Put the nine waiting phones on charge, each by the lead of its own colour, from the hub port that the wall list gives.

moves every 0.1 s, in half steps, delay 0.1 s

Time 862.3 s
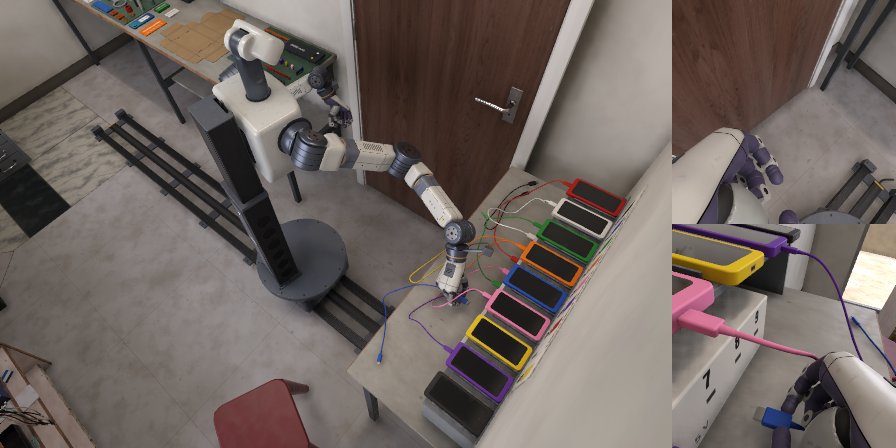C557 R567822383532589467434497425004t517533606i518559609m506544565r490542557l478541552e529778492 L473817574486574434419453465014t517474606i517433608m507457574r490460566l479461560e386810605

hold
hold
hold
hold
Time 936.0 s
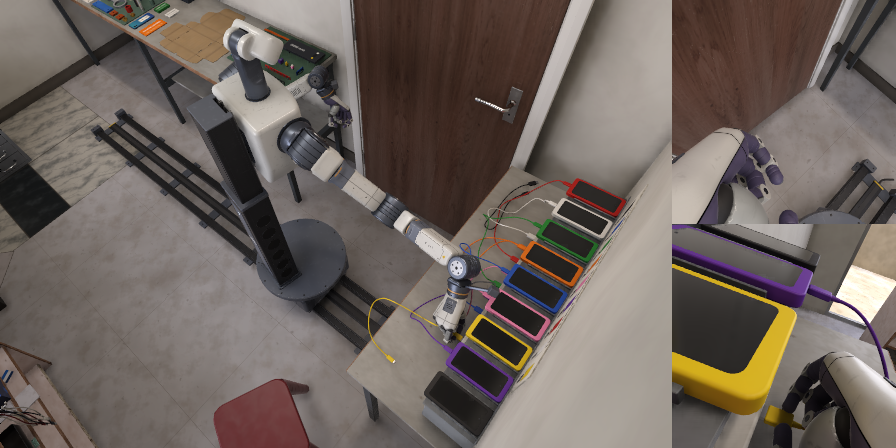C557 R559821355520593469432490427003t517536606i518562609m507545563r490543556l478541551e516795453 L472817574486574434419454465014t517474606i517433608m507457574r490460566l479461560e386810605

R516500493
R512502491
Rt504525481
hold
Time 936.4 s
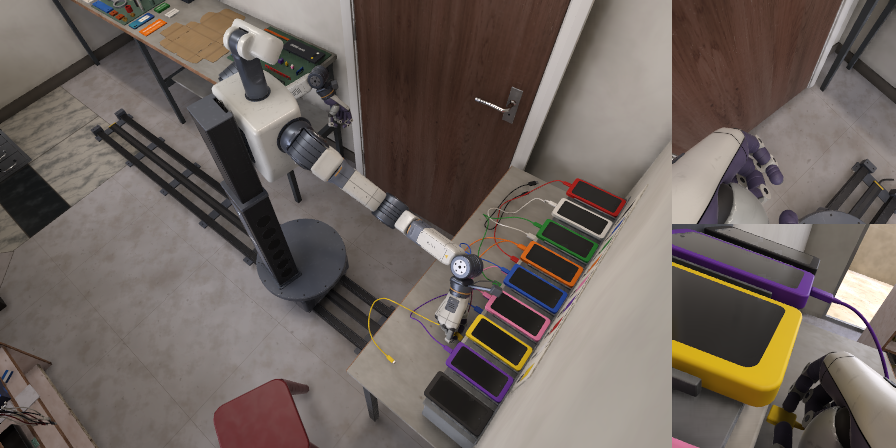C557 R560821355519593468432489428002t518537606i518563609m507545563r490543556l478541551e517794452 L472817574486574434419454465014t517474606i517433608m507457574r490460566l479461560e386810605

hold
R510504494493498505500
R508506493487498511500
R511506493490498510500
R512504491
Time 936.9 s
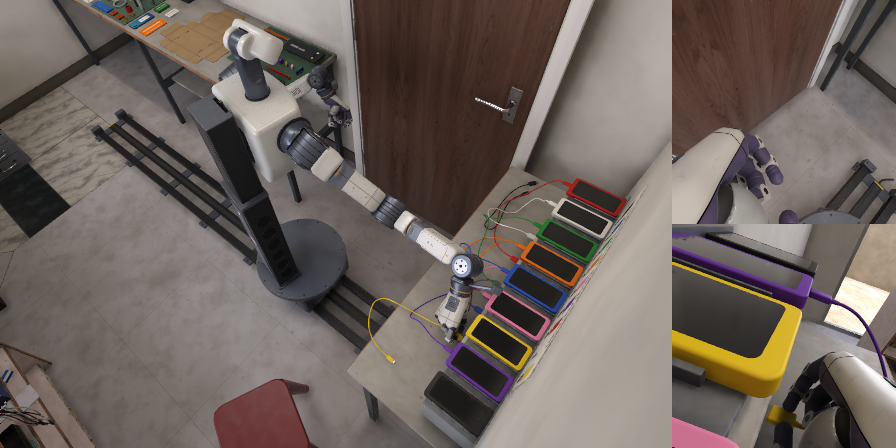C557 R560821355516592464432484428002t517537605i518563609m507545563r490543556l478541551e516795452 L472817574486574434419454465014t517474606i517433608m507457574r490460566l479461560e386810605

R513502489t504526481i508467475
R514502487
hold
hold
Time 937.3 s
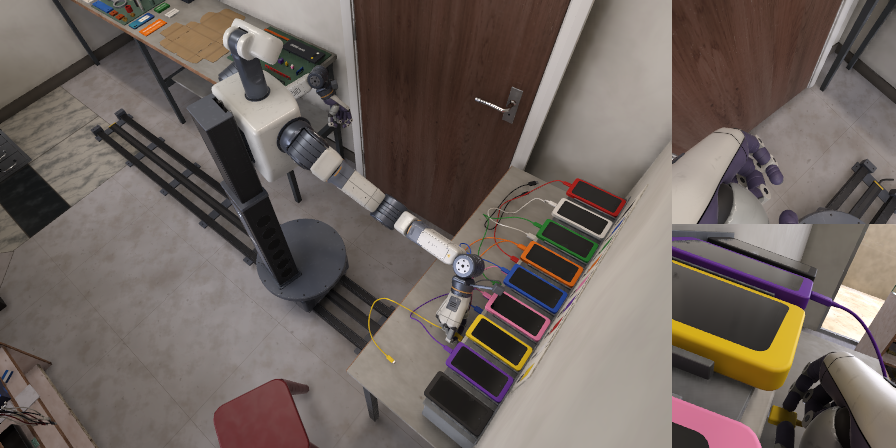C557 R561821354514591462432481429001t515538604i517565610m507545563r490543556l478541551e516795451 L472817574486574434419454465014t517474606i517433608m507457574r490460566l479461560e386810605

Rt507524482i509466473
hold
hold
R510504494
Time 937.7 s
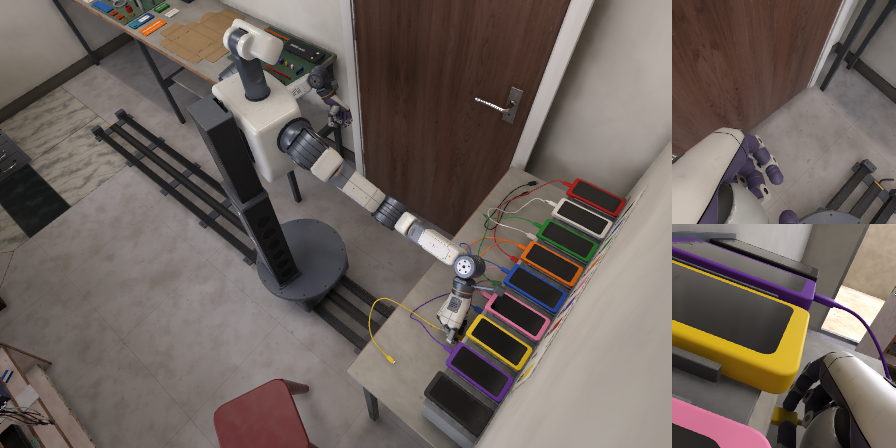C557 R561821354514591462432481429001t515539604i517565610m507545563r490543556l478541551e516795451 L472817574486574434419454465014t517474606i517433608m507457574r490460566l479461560e386810605

R513504494
R514504492
R515504490
hold
R515504490
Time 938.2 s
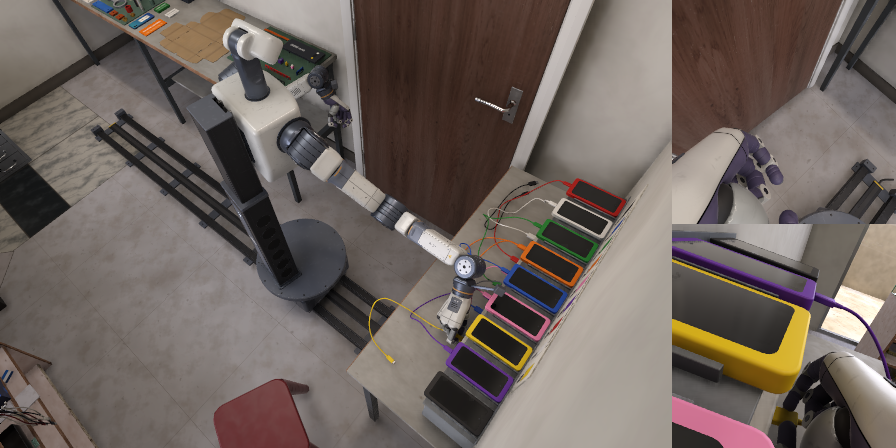C557 R561821354514592462432481429001t515539604i517565610m507545563r490543556l478541551e516794451 L472817575486574434419454465014t517474606i517433608m507457574r490460566l479461560e386810605

hold
hold
R502500492500498500500t504513492i504480489
R494500494500500500500t501500500i500499500
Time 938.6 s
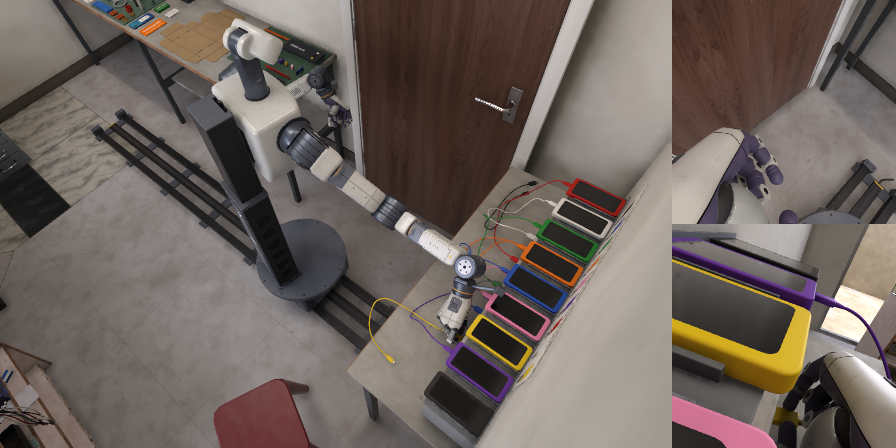C557 R561821353514592462432481429001t515539604i517565610m507545563r490543556l478541551e516794451 L472817575486574434419454465014t517474606i517433608m507457574r490460566l479461560e386810605

R494500494t500498500i500503500
R496500495t499497500i498506500
Rt500493501i499507499m500499503r500499502l500500501
R496500500t502491502i500502499m500500506r500500504l501497503
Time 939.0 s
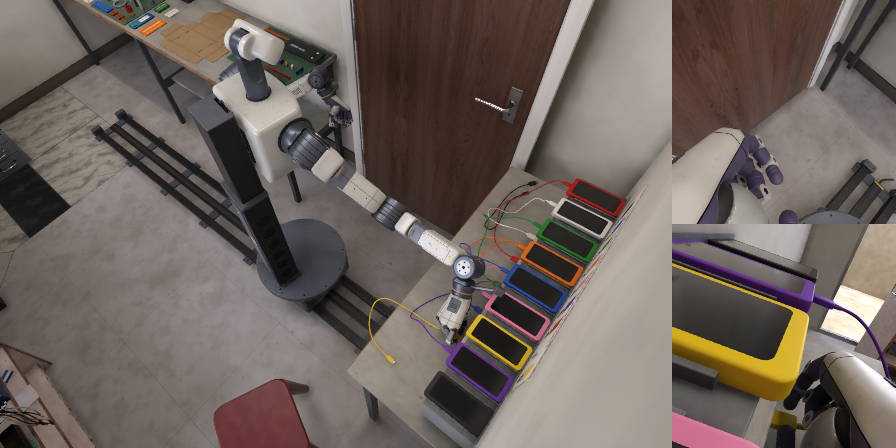C557 R560821353514591462432481429007t515534605i517568610m507545563r490543556l478541551e516795451 L473817574486574434419453465014t517474606i517433608m507457574r490460566l479461560e386810605

R493498508t502491502i500499499m500500506r500499504l501498505
R488496514t502496501i500498499m499500506l501499503
R478492522i500499499m499499505r500497504l500500502
R473488526m500499504r500498505l500500502
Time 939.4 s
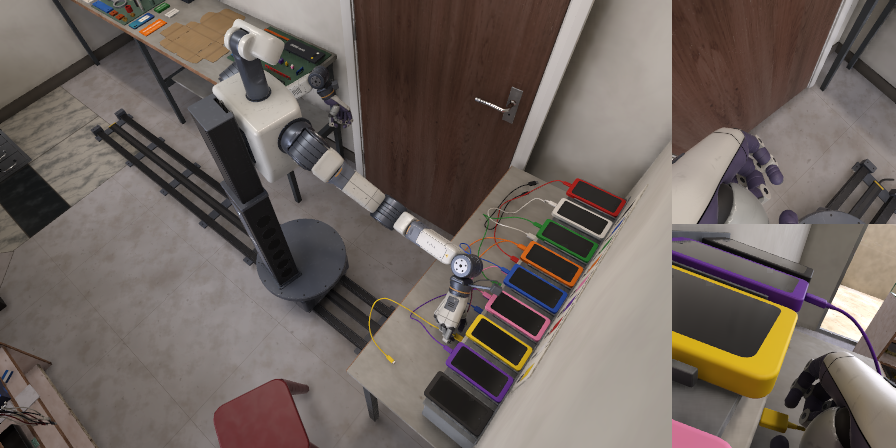C557 R558821355514592462432481429016t517525607i517568608m506544571r490542561l478539555e515796453 L473817574486574434419453465014t517474606i517433608m507457574r490460566l479461560e386810605

R482492520
Rl501500502
hold
Rr500500501l500500502
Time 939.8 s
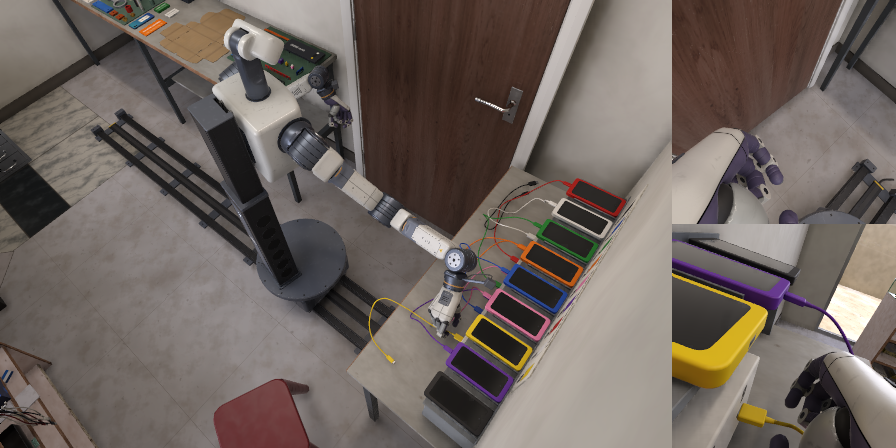C557 R555819358514592462432481429015t517526607i517568608m507543574r490540565l479539558e513799457 L473817574486574434419453465014t517474606i517433608m507457574r490460566l479461560e386810605

Rl500500502
hold
R498498503t500501500i500499500
R485492522t501504499i501496499r500500499l500500499
R472482541t500501500i500499500r500501500l501500500
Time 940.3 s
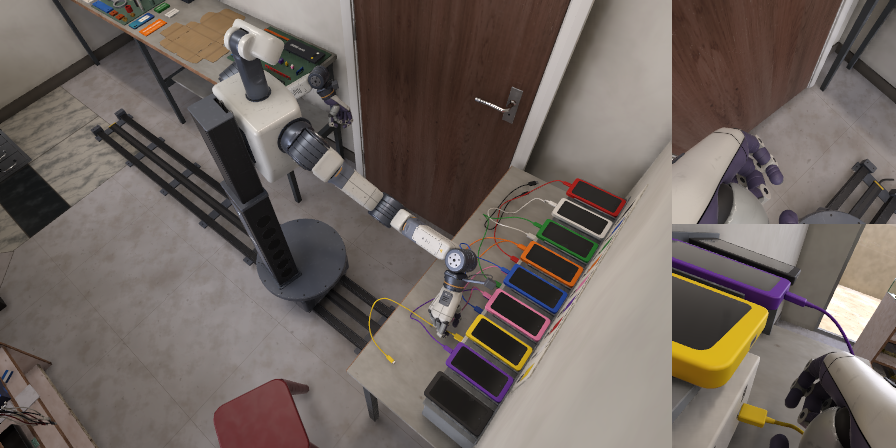C557 R555819358514592462432481429014t517526607i517568608m507543574r490540566l479539560e513799457 L473817574486574434419453465014t517474606i517433608m507457574r490460566l479461560e386810605

R458464557r499500500
R451446562501498498500r500500501l500500501
R451428550505498496500
R455418530506498494500
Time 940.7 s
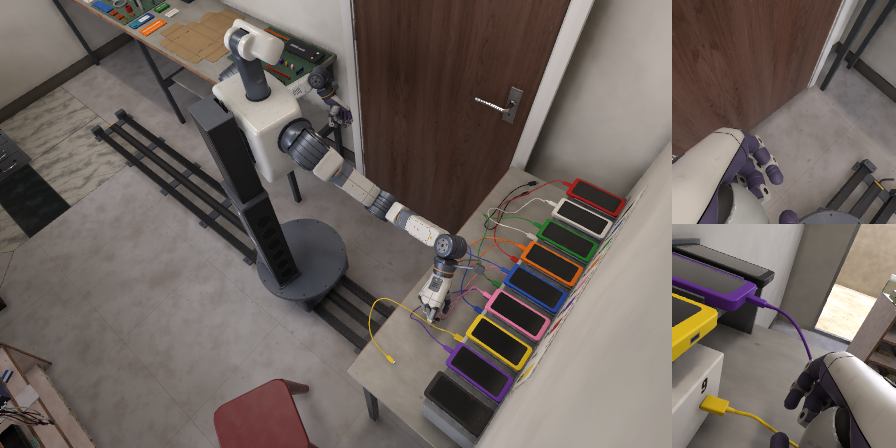C557 R547812368515591462433481428012t517528607i517567608m507543574r490540566l479539560e510803467 L473817574486574434419453465014t517474606i517433608m507457574r490460566l479461560e386810605

R445424503506498494500r500500499
R431444479508498493500
R421472457508498493500
R418500442507498492500e491504456
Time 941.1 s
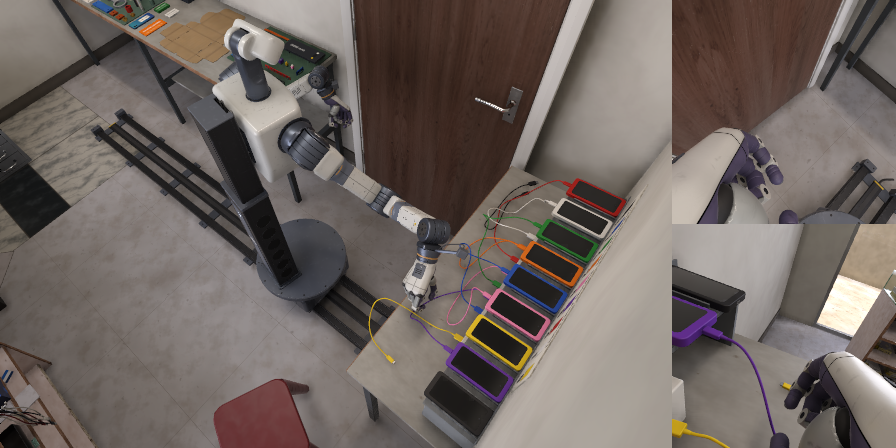C557 R536797370520592467433488427013t517527607i517567608m507543574r490540566l479539560e512801468 L473817574486574434419453465014t517474606i517433608m507457574r490460566l479461560e386810605

R420514435506498494500e485506450
R418516434506498494500e484502447
R421526436506498494500e484500452
R427540442506498494500e480504459
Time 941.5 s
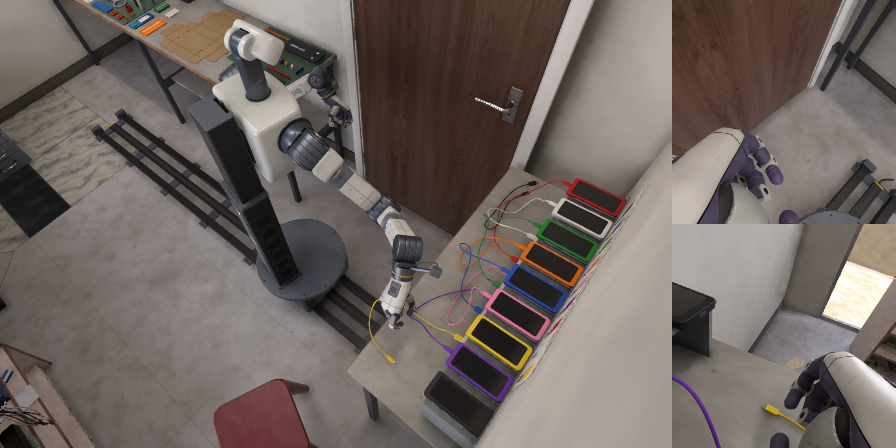C557 R519798358525593472434495425013t517527607i517567608m507543574r490540566l479539560e510802458 L473817574486574434419453465014t517474606i517433608m507457574r490460566l479461560e386810605

R449564457503498495500
R471584474
R493586489500500500500
R500570496
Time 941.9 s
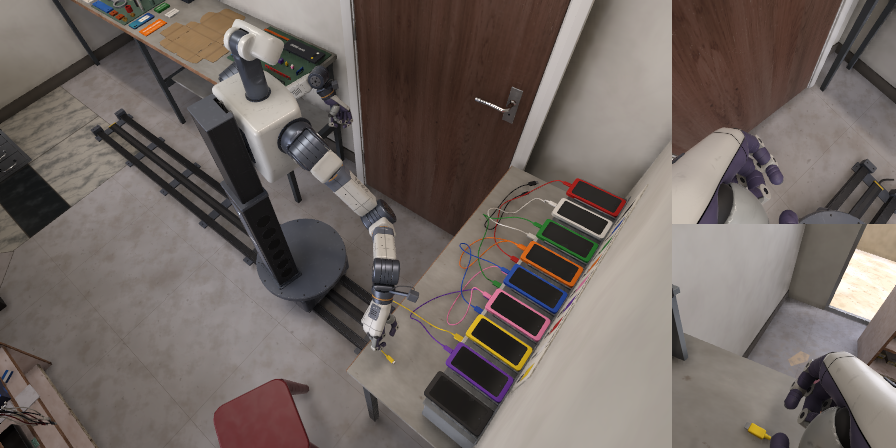C557 R508811348529593475435500424013t517527607i517567608m507543574r490540566l479539560e506804454 L472817574486574434419453465014t517474606i517433608m507457574r490460566l479461560e386810605

R502540501
hold
hold
R500500500
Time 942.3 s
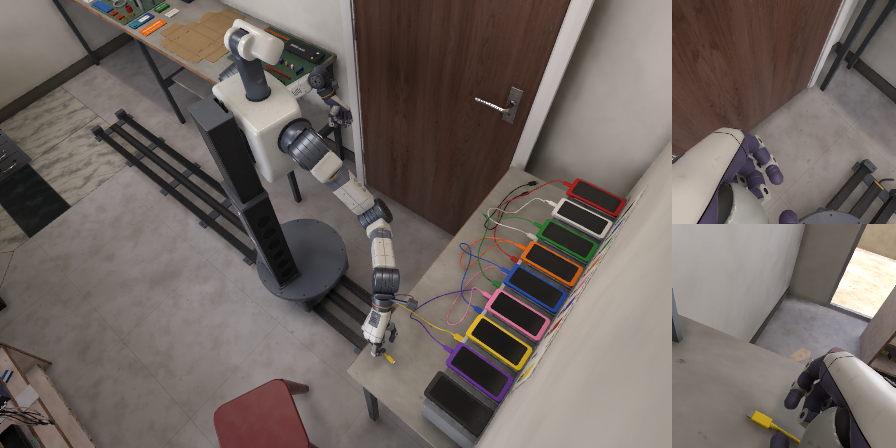C557 R508820348529593475435500424013t517527607i517567608m507543574r490540566l479539560e504806456 L473817574486574434419453465014t517474606i517433608m507457574r490460566l479461560e386810605

R501506498500502500500
R502526485502508501500
R503548471502512501500
R503554471500512500500
